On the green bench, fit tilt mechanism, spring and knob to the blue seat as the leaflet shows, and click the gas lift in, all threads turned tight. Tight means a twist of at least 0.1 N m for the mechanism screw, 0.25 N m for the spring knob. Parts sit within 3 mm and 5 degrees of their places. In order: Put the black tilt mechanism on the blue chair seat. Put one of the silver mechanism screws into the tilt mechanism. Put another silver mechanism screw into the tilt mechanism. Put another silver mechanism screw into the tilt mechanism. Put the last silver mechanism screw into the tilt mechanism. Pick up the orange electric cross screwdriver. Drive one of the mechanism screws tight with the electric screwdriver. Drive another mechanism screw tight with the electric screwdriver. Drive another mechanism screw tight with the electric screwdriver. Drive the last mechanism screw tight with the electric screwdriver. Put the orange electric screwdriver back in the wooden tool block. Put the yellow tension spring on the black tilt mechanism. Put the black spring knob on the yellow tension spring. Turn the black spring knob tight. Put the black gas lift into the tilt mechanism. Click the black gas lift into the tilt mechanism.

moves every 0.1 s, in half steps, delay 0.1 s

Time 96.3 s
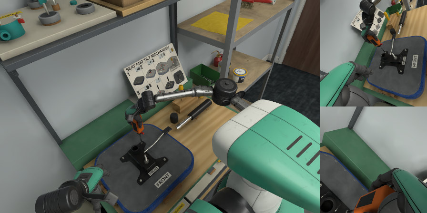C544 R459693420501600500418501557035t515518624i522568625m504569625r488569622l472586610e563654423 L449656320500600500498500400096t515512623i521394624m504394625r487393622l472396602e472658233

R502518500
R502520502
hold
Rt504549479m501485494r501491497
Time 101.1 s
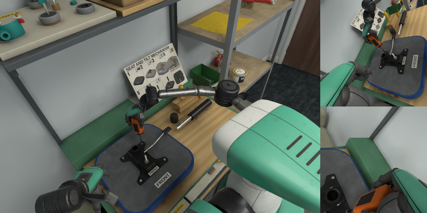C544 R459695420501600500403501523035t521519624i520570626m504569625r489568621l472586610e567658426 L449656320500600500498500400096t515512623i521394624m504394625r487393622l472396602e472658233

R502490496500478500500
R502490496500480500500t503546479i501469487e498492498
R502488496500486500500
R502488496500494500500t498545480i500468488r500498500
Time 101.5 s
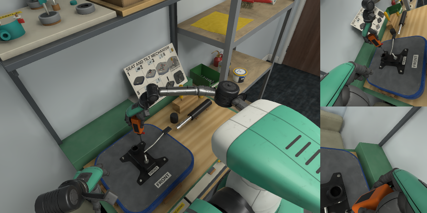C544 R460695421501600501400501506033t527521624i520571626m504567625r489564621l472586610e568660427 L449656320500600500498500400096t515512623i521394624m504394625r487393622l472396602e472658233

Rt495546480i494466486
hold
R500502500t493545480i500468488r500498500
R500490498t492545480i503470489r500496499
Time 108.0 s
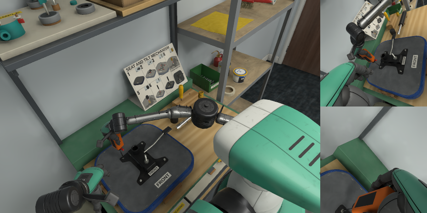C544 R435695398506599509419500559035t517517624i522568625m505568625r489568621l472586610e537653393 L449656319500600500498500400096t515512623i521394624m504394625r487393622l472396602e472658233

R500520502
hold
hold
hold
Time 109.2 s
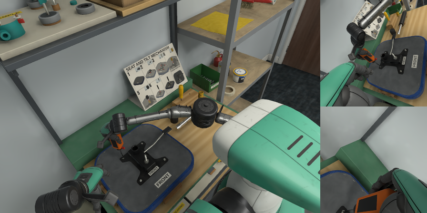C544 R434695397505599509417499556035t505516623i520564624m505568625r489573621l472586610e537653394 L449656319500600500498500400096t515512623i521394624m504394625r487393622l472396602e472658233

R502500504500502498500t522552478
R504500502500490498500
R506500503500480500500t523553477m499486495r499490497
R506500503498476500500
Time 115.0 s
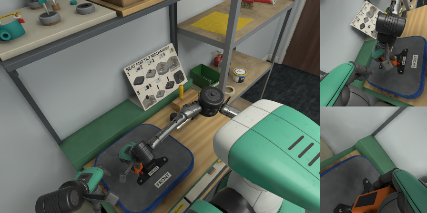C544 R461694365508599513418499557035t515518624i520568625m504568625r489568621l472586610e543646401 L449656319500600500498500400096t515512623i521394624m504394625r487393622l472396602e472658233

hold
R500516502
hold
hold
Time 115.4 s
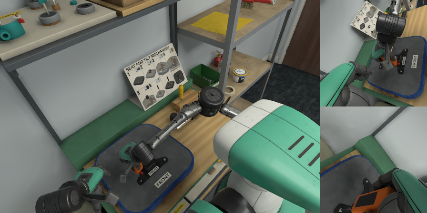C544 R461695365508599513418499557035t516518624i520568625m504568625r489568621l472586610e543646401 L449656319500600500498500400096t515512623i521394624m504394625r487393622l472396602e472658233

R502516500
hold
hold
R500518502
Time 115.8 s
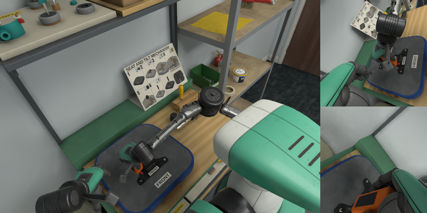C544 R461695365508599513418499557035t516518624i520568625m504568625r489568621l472586610e543646401 L449656319500600500498500400096t515512623i521394624m504394625r487393622l472396602e472658233

hold
hold
hold
hold
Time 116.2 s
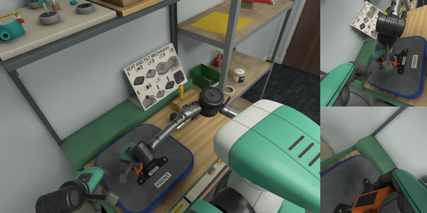C544 R461695365508599513418499557035t516518624i520568625m504568625r489568621l472586610e543646401 L449656319500600500498500400096t515512623i521394624m504394625r487393622l472396602e472658233

R502516500
R502518500
R502518500500502500500
R502516502
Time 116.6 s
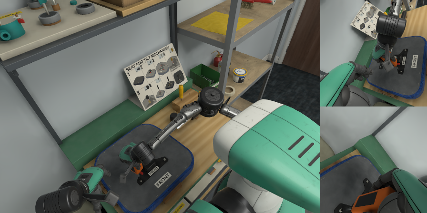C544 R461695365508599513418499557035t516518624i520568625m504568625r489568621l472586610e543646401 L449656319500600500498500400096t515512623i521394624m504394625r487393622l472396602e472658233

hold
R502518502
hold
hold
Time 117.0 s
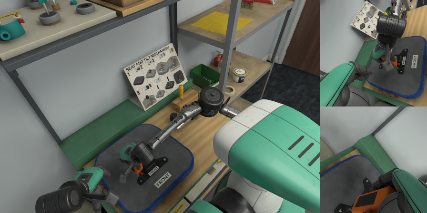C544 R461695365508599513418499557035t516518624i520568625m504568625r489568620l472586610e543647401 L449656319500600500498500400096t515512623i521394624m504394625r487393622l472396602e472658233

hold
hold
hold
R500518502
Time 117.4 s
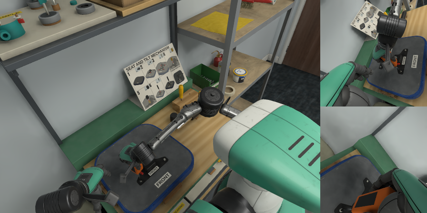C544 R461695365508599513418499557035t515518624i520568625m504568625r489568621l472586610e543647401 L449656319500600500498500400096t515512623i521394624m504394625r487393622l472396602e472658233

R500518502500502498500
Rt507550479i500476491
hold
R500502502500500500500t512551479i499478492r500491497
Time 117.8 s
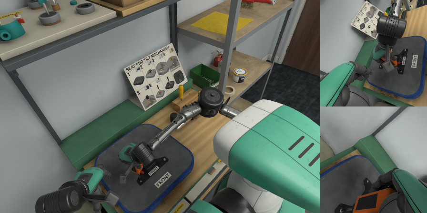C544 R461696365508599513418499557035t508516624i521565625m504568625r489571621l472586610e543647401 L449656319500600500498500400096t515512623i521394624m504394625r487393622l472396602e472658233

R500500502
Rt517552479i498481493
hold
Rt519552478i500481493r499491498
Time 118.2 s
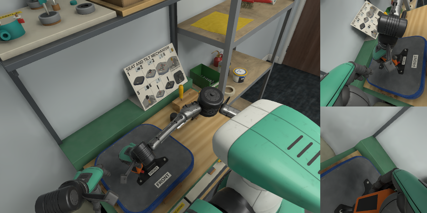C544 R460696365507599514417498555035t506516624i520565625m505568625r489572621l472586610e543647402 L449656320500600500498500400096t515512623i521394624m504394625r487393622l472396602e472658233

R502502502500500498500
R502500500500490498500
R502500500500480500500t519552477i499480492
R504500498500476500500
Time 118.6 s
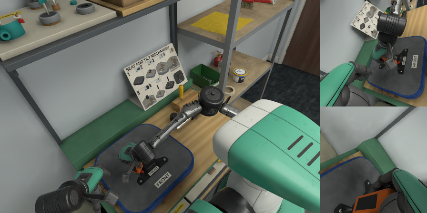C544 R461695365507599514413499549036t510516624i521566625m505568625r489571621l472586610e544647403 L449656319500600500498500400096t515512623i521394624m504394625r487393622l472396602e472658233

R504502498500476500500
R502502498500476500500t513550478i500476491r500491498
R502500498500476500500
R502496498500476500500
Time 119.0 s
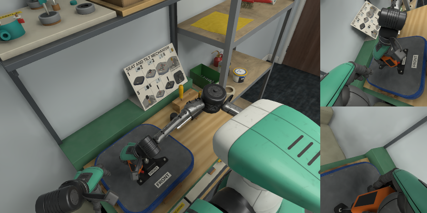C544 R461695365504599515405499531035t518518624i519568625m504568625r488568620l472586610e547648407 L449656320500600500498500400096t515512623i521394624m504394625r487393622l472396602e472658233

R502494498500476500500t507548479i501473490m501485493r500493498
R502492498500478500500e514494514
R502492498500478502500t501547480r500493498e513492512
R502490496500478502500
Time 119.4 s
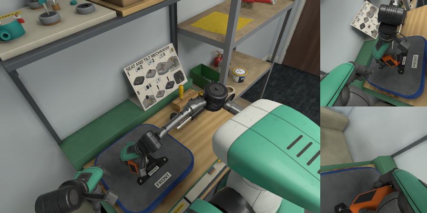C544 R462695365502599515401500513034t526520624i519570626m505567625r488564620l472586610e550649411 L449656320500600500498500400096t515512623i521394624m504394625r487393622l472396602e472658233

R502490498500484502500t496546480i501471489m500486494
R502498498500492500500
Rt494546480
hold
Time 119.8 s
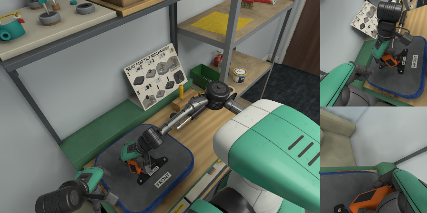C544 R462693365500599515400499503033t526520624i520570626m504566624r488563619l472586610e552649413 L449656319500600500498500400096t515512623i521394624m504394625r487393622l472396602e472657233

Rt492547480
R502500500
hold
Rt494547480
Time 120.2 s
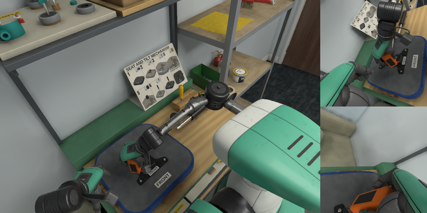C544 R462693365500599515400499503034t522519624i521569626m504567625r488565620l472586610e552649413 L449656319500600500498500400096t515512623i521394624m504394625r487393622l472396602e472657233

R502502500
hold
R502500500t495548479r501493498
hold
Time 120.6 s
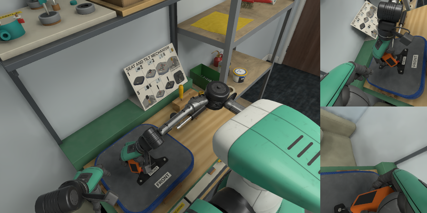C544 R462694365500599515400499503035t520519624i521569626m504568625r488566620l472586610e552649413 L449656320500600500498500400096t515512623i521394624m504394625r487393622l472396602e472657233

R502498500
R502482500
R505464505500504500500
R519458522500514500500
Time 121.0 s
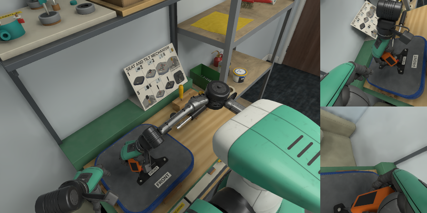C544 R462691365500599515400499503035t517518624i521568626m504568625r488568621l472586610e552649413 L449656320500600500498500400096t515512623i521394624m504394625r487393622l472396602e472657233

R539468541500524500500
R552478555500530500500e541476529
R555486561502534500500t498548480i499473490e541480527
R557492561502536498500e545482528
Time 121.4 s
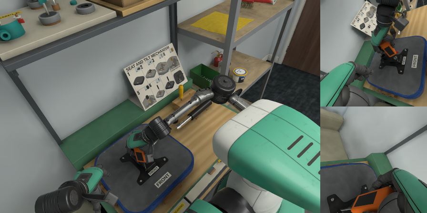C544 R470685374502599515402499521035t517518624i521568626m504568625r488568621l472586610e558645417 L449656320500600500498500400096t515512623i521394624m504394625r487393622l472396602e472657233

R557494561500536498500e542484523
R557494561500536498500e544488523
R555492561502536498500e542490521
R548508552502530498500e536496518
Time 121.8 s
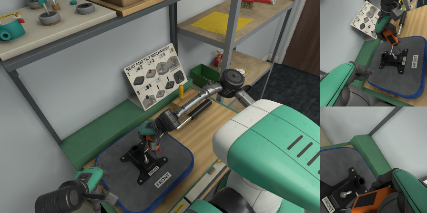C544 R482683387506599514411499545035t515518625i521568626m504568625r488568621l472586610e567642423 L449656319500600500498500400096t515512623i521394624m504394625r487393622l472396602e472658233

R536522539500524500500e530500516
R521534523
R507534507500504498500
R500522500
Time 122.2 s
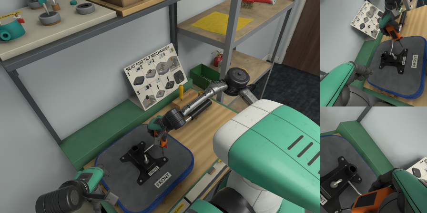C544 R489688394508599513418499557035t515517625i521568626m504568625r488568621l472586610e573643427 L449656320500600500498500400096t515512623i521394624m504394625r487393622l472396602e472658233

hold
hold
hold
R506504497
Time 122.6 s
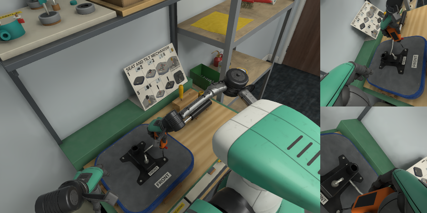C544 R488690394508599513418500558035t515517625i521568626m504568625r488568621l472586610e573645427 L449656319500600500498500400096t515512623i521394624m504394625r487393622l472396602e472658233

R509508495
R508510497
R504510498
Rt501549479i498475490r501491497
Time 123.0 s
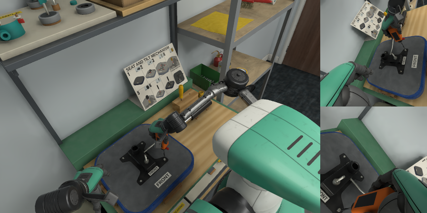C544 R490692394508599513418500557035t515517625i521568626m504568625r488568621l472586610e573645427 L449656320500600500498500400096t515512623i521394624m504394625r487393622l472396602e472658233

hold
R500500500500500502500
hold
hold
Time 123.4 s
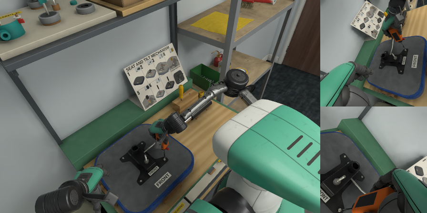C544 R490692394508599513418499557035t515518624i518568625m504568625r488568620l472586610e574646427 L449656320500600500498500400096t515512623i521394624m504394625r487393622l472396602e472658233

hold
R500504498
R500510498
R500514498
R502516500
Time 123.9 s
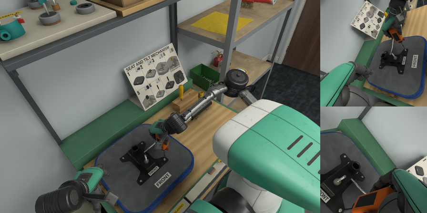C544 R490693393508599513418499558035t515518624i518568625m504568625r488568620l472586610e574646428 L449656320500600500498500400096t515512623i521394624m504394625r487393622l472396602e472658233

R502518500r501493498
R502518502500502498500
hold
hold
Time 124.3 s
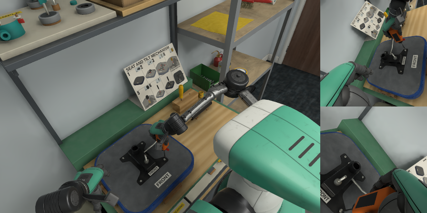C544 R490693393507599513418498558035t513517624i518567625m504568625r488569620l472586610e573647427 L449656319500600500498500400096t515512623i521394624m504394625r487393622l472396602e472658233

hold
hold
hold
R504518500t505549479i502476491
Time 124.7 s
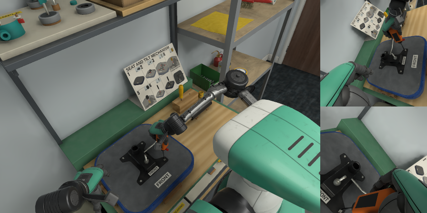C544 R489694393507599513419498558035t512517624i518567625m504568625r488569620l472586610e573647427 L449656319500600500498500400096t515512623i521394624m504394625r487393622l472396602e472658233

hold
hold
hold
hold
